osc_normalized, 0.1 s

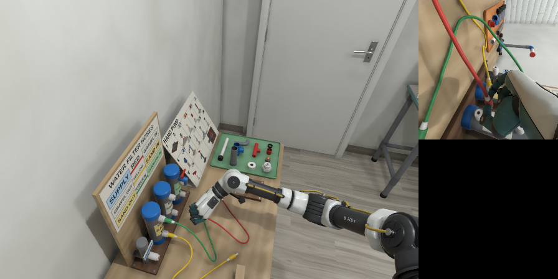R 577 -399 90, 77 -7 -64, 10 100 0, 3, tips 18 34 106, 19 59 108, 7 45 62, -10 43 56, -22 42 51. Base. Camera 402 152 1001, 13 -73 -67, -98 -17 -1

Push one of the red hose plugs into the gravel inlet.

[0.000, 0.000, 0.000, 0.000, 0.000, 0.000, 1.00, 0.000, 0.000, 0.000, 0.000, 0.000, 0.000, 0.000, 0.000, 0.000, 0.000, 0.000, 0.000, 0.000, 0.000, 0.000, 0.000, 0.000, 0.000]
